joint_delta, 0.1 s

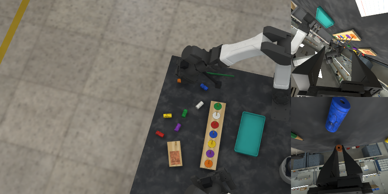R joints -3 7 127 6 87 -1, 453 -310 23, 64 3 -76, -1 100 3, 15. L joints 17 -12 132 31 35 -25, 271 98 110, 2 -87 -50, 85 28 -45, 75. Camera 342 571 1801, 13 -40 -91, -98 -17 -7

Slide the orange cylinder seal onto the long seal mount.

R505508427615504543490
